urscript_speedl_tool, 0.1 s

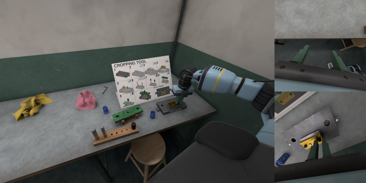R 267 482 489, 0 100 0, 100 0 8, 13. L -469 400 44, -5 89 46, 99 0 10, 68. Base. Head -32 39. Camera 547, 0 63 78, 100 0 0

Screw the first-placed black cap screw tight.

speedl(in_tool([-0.002, 0.012, 0.000, 0.00, 0.01, -1.90]), a=5) # right
rq_move(201) # right
speedl(in_tool([0.000, 0.000, 0.000, 0.00, 0.00, 0.00]), a=5) # left
rq_move(98) # left
set_base([0.000, 0.000, 0.00])
set_head([0.00, 0.00])
